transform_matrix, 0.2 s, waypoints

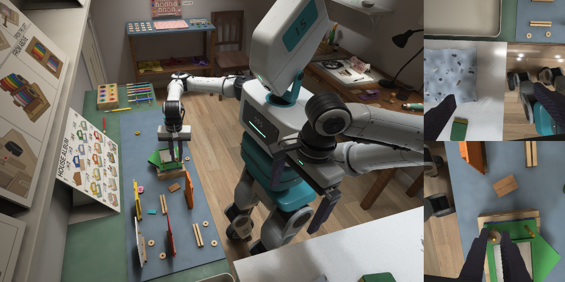R 386 -209 110, 0 0 -100, 91 -42 0, 21. L 287 334 403, 0 0 -100, 0 -100 0, 128. Base. Camera 634 570 912, -36 -67 -65, -89 45 3
right matrix: 0.423 0.906 -0.004 0.386 0.906 -0.423 0.001 -0.209 -0.001 -0.004 -1.000 0.110; gripper: 0.021
left matrix: 1.000 0.000 0.001 0.287 0.000 -1.000 0.000 0.334 0.001 0.000 -1.000 0.403; gripper: 0.128
base: 0.000 0.000 0.000

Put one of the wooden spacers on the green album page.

right matrix: 0.431 0.903 0.004 0.386 0.903 -0.431 0.000 -0.209 0.001 0.003 -1.000 0.081; gripper: 0.000
